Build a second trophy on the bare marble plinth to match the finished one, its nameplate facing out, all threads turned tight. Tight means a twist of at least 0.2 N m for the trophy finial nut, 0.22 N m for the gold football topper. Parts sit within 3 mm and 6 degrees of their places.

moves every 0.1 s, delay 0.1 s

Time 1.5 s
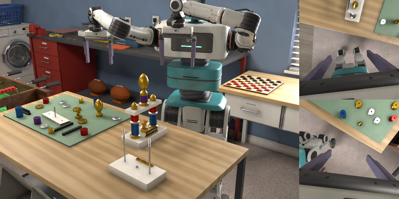C521 R428612689500600500405500531128e464555624 L528597614500600500405500531128e595546584

hold
R500497500 L500497500
R500490500e500491500 L500490500e500491500
R500484500e500483500 L500484500e500483500
R500483500e500481500 L500483500e500481499
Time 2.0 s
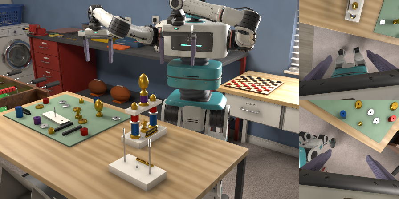C521 R428609689500600500405500531128e464554624 L528594614500600500405500531128e595545584

R500488500e500487500 L500488500e500487499
hold
hold
hold
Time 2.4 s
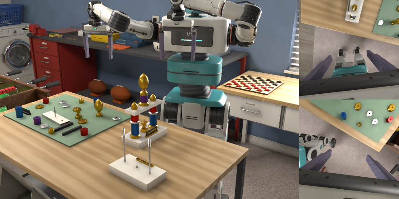C521 R428605689500600500405500531128e464548624 L528590614500600500405500531128e595539584

hold
hold
B500500499
B500500496
B500500489
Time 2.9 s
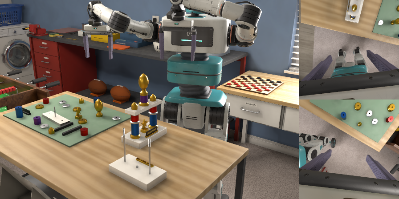C521 R428605690500600500405500531128e464548624 L528590614500600500405500531128e595539584

B500500482
B500500475
B500500468
R500500501 B500500462
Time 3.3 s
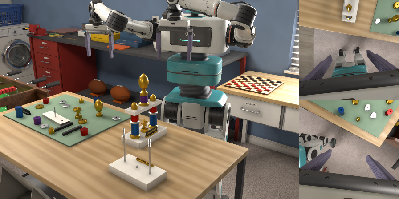C521 R429605698500600500407500537128e461548629 L524590616500600500407500537128e590539582

B500500456
L499500501 B500500451
B500500445
B500500440
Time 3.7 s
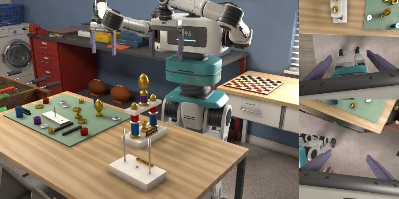C521 R432605716500600500413500549128e454548643 L515590622500600500413500549128e577539579

B500500435
R500500501 B500500431
B500500427
B500500424
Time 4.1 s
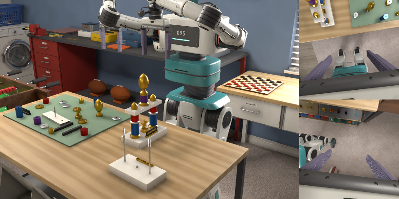C521 R441605741500600500425500566128e448548664 L503590632500600500425500566128e556539578

B500500422
R501500500 B500500420
B500500418
B500500417
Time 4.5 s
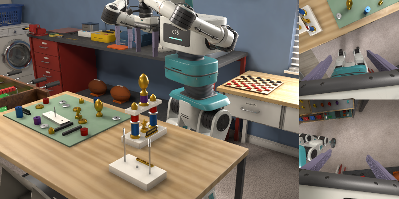C521 R459605768500600500443500582128e447548691 L492590647500600500443500582128e531539582

B500500416
B500500416
B500500418
B500500419
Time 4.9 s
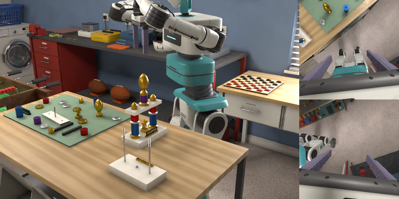C521 R484605791500600500466500594128e452548720 L485590665500600500466500594128e506539593

R500500500 B500500421
B500500423
B500500427
B500500430
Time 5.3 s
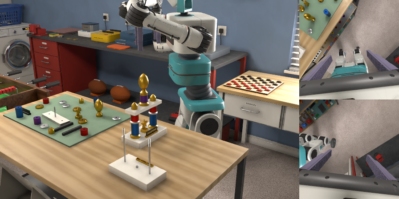C521 R512605806500600500489500599128e464548745 L483590684500600500489500599128e485539608

B500500434
B500500438
B500500444
R499500500 B500500449
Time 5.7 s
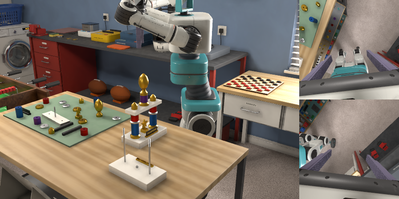C521 R537605813500600500509500600128e479548763 L485590699500600500509500600128e471539625

B500500454
B500500460
B500500467
B500500474
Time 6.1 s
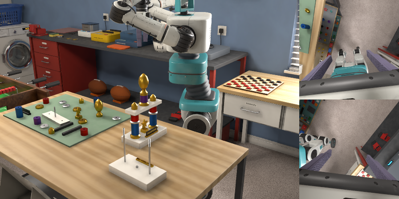C521 R554605815500600500522500597128e491548773 L487590708500600500522500597128e464539638

L499500499 B500500480
R499500499 B500500487
B500500494
R499500500 B504500504
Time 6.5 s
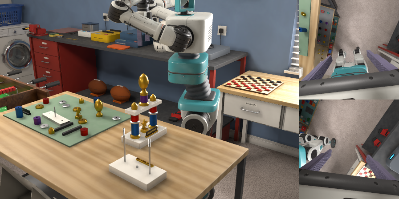C521 R561605815500600500528500596128e497548777 L489590712500600500527500596128e461539644

B513500519
B524501536
R496500500 L497501499 B534502551
B541502560
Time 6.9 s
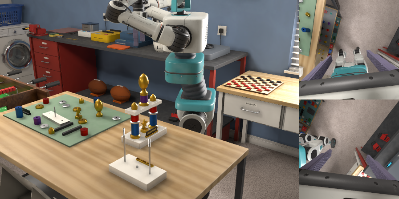C521 R544605816500600500520500598128e487548775 L480589708500600500520500598128e458539640

B545502565
B544502565
B540503561
B534502551
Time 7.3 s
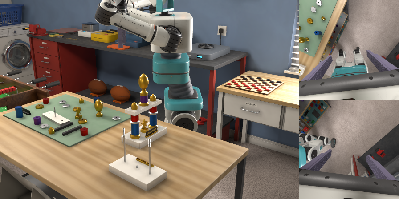C521 R499605814500600500501500600128e452548762 L457590696500600500501500600128e450539625

B525501538
B514500521
hold
R503500501 L502499502
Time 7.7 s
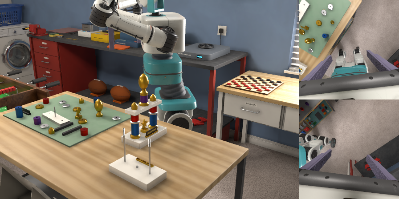C521 R477605810501600500491500600128e431548751 L447590687500600500491500600128e446539614

hold
hold
hold
hold
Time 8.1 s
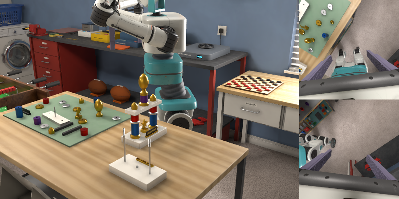C521 R478605810500600500491500600128e432548752 L448590688500600500491500600128e447539615

hold
hold
L497502498500498500500
L489507494500494500500e501500493
L478514488500488499500e502501486
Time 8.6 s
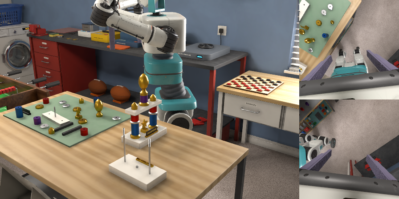C521 R478605810500600500491500600128e432548752 L447590688500600500490500599128e447539615

L466520480501482499500e504502479
L457527470501477499500e506503472
L451532459500473500500e509502468
L449536448500470500500e511504465
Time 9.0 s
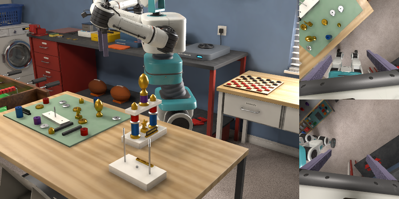C521 R478605810500600500491500600128e432548752 L433599679502600501465500594128e448540606

L452538440500470501500e513506464
L459539435500471501500e514506466
L468536436499474501500e515505469
L477531443499478501500e513505475
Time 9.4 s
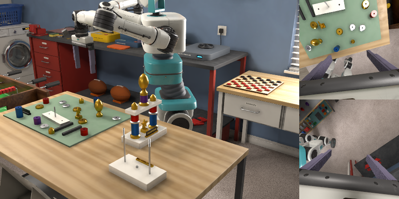C521 R478605810500600500491500600128e432548752 L413615654501600502427500569128e453543591

L485524455498484501500e511504482
L491515470498490501500e507502489
L497506487
hold
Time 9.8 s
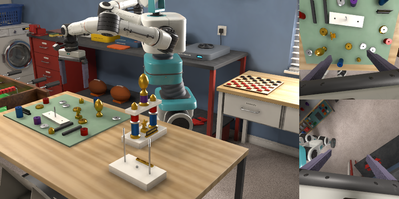C521 R478605810500600500491500600128e432548752 L405626634500600500412500548128e458545582

L500500500500500500500
hold
L500500500500500500460
L501508501500500500460
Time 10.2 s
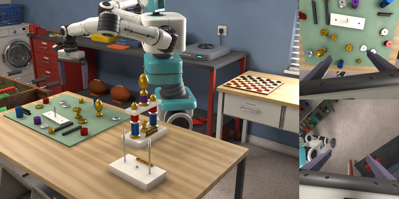C521 R478605810500600500491500600128e432548752 L405626633500600500412500547128e458545582

L500519501500500500460
L499534500
L499546500
L500546500500500501460
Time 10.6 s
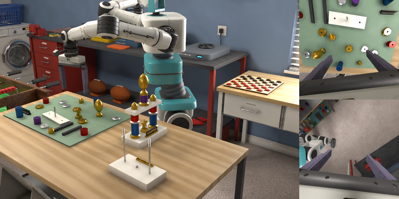C521 R478605810500600500491500600128e432548752 L405635633500600500412500547113e456549582

L500536500500500501464e495513502
L500520500
L500507500
hold
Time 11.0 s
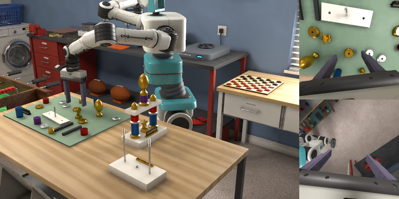C521 R478605810500600500491500600128e432548752 L405650633500600500412500547080e454555583

hold
hold
hold
L500510499
L500519499
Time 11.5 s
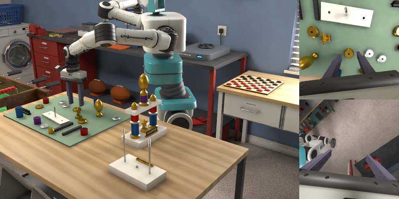C521 R478605810500600500491500600128e432548752 L405651633500600500412500547056e454555583

L500517499500501500500
L500510500
L500504500
hold
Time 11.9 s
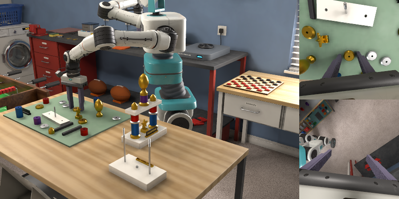C521 R478605810500600500491500600128e432548752 L405657633500600500412500548056e453559584

hold
L500500500500500500460
L500500500500500500460
L500500500500500500460
hold
L500500500500500500460
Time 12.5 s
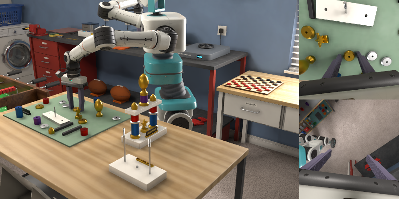C521 R478605810500600500491500600128e432548752 L405657633500600500412500548047e453559584

L500500500500500500490
L500500500500500500490
L500500500500500500490
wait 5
L500489500
L500476500
L502462497500499500500
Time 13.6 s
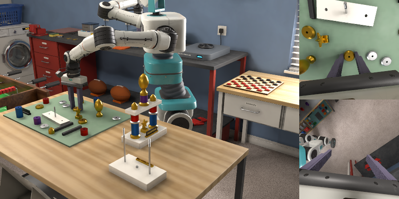C521 R478605810500600500491500600128e432548752 L405656633500600500412500548040e453558583

L505454493
L509453485500498499500e520475485
L515458476500496499500
L521468467500494499500
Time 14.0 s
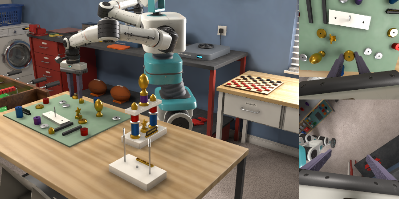C521 R478605810500600500491500600128e432548752 L407637630499600500411499546040e459549579

L525479460500494499500
L527488456500494499500
L528493455500493499500
L528496455499493499500
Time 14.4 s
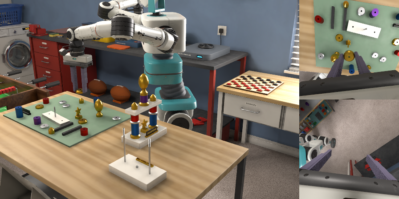C521 R478605810500600500491500600128e432548752 L417626613499600501408499538040e475547565

L528496455499493499500e543511476
L528496454499493499500e544513479
L528496454499493500500
L528496454499493499500
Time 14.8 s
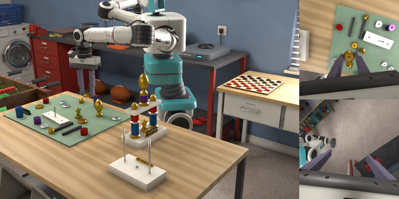C521 R478605810500600500491500600128e432548752 L429624593499600501404499528040e494552554

L528496454499493499500
L528496454499493499500
L528496454499493499500
L528495453499493499500
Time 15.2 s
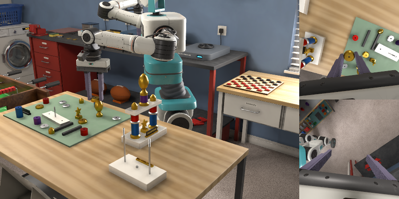C521 R478605810500600500491500600128e432548752 L442622573499600501402499518040e513564548

L527495453499493499500
L527496453499492499500
L528496454499492499500
L528495454499493499500
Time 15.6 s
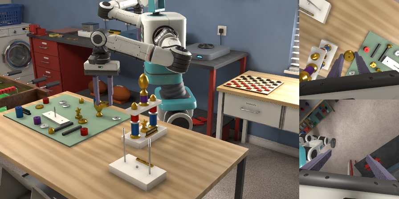C521 R478605810500600500491500600128e432548752 L454620553499600501400499507040e526575549

L528495453499493500500
L528495453499493499500e515501503
L529496453499493499500e514492502
L528495453498493499500e513489502
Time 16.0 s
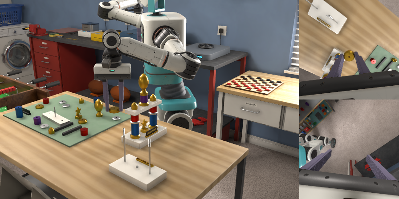C521 R478605810500600500491500600128e432548752 L466618534499600502400499496040e534579550

L528495453498493500500e509488501
L527495453499493500500e505487500
L527495453499493499500e500488499
L527495453498493499500
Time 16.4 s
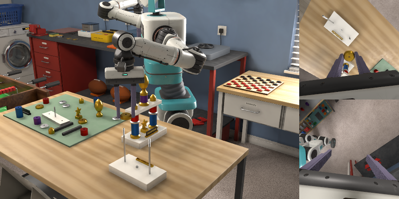C521 R478605810500600500491500600128e432548752 L478616514499600501401499486040e538575551

L527495453498493500500
L527495452499493500500
L526496454499493499500
L521503464498495499500
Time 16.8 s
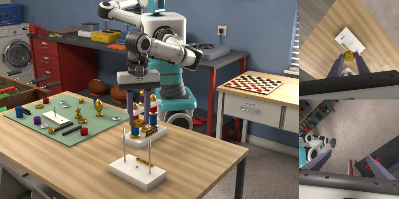C521 R478605810500600500491500600128e432548752 L491614494498600502403499475040e533571550

L514509475498497499500
L507509486498498499500
L502507495
L500504499
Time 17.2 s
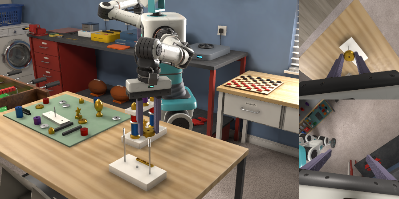C521 R478605810500600500491500600128e432548752 L497616483499600501405499470040e526569549

hold
hold
L500500500
hold
L501503500
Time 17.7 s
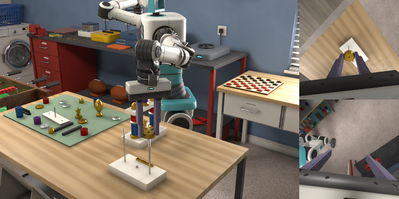C521 R478605810500600500491500600128e432548752 L497617482499600500405499469040e527569549

L501506499
L501507499
L500507500
hold
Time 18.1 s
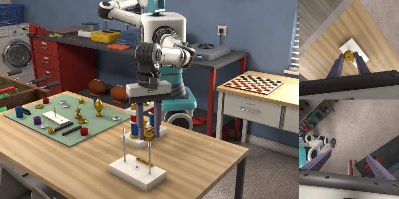C521 R478605810500600500491500600128e432548752 L498620482499600500405499469040e528570549

L500502500
hold
hold
L500510500
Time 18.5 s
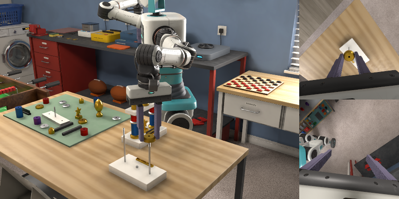C521 R478605810500600500491500600128e432548752 L498621482499600500405499469040e528570549

L500521500
L500531500
L500537500
L500540500
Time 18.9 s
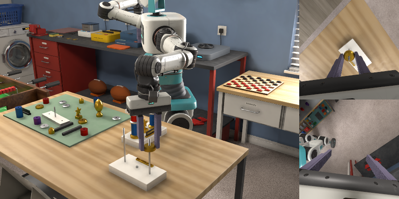C521 R478605810500600500491500600128e432548752 L498631482500600500405500470040e530570549

Re500500500 L500540500e500506500
L500536500
L499530500
L500520500
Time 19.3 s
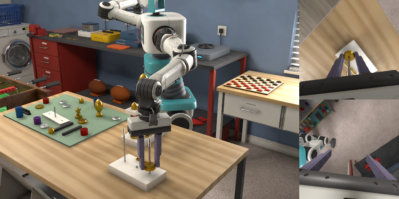C521 R478605810500600500491500600128e432548752 L498648482500600500405500469040e531572549

L500510500500500500514
hold
hold
hold
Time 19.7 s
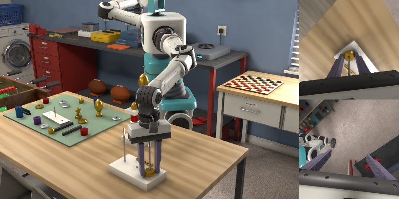C521 R478605810500600500491500600128e432548752 L498652482499600500405500469046e530572549

hold
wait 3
L497491503500500500503
L491482507500499500500
L478484518500496500500
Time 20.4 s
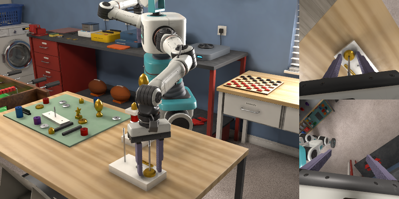C521 R478605810500600500491500600128e432548752 L497650483499600500405499469054e530572549

L465491529500494500500
L459494534500494500500
L458495535501493500500
L458495535501493500500
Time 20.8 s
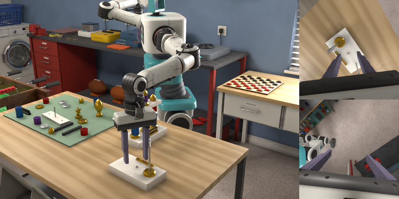C521 R478605810500600500491500600128e432548752 L484645493500600499407499462057e534572550

L458495534501494500500
L459495534501494500500
L458495534501493500500
L459495534500493500500
